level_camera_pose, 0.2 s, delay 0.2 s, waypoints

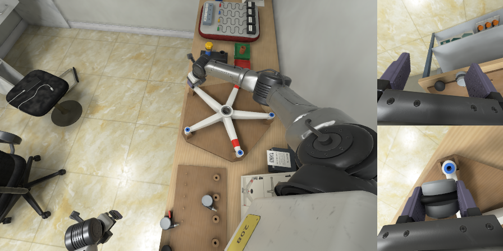R 32 771 611, -18 95 24, 78 -1 62, 51. L -317 785 -87, 0 100 0, 62 0 79, 94. Base. Head -52 66. Camera 953, 0 91 41, 100 0 0
R508693403482595524578499562051 L421696228500600500562500579094 B500500500 E500500

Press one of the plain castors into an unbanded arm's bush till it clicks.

R508693406479594528579499561042 E503500
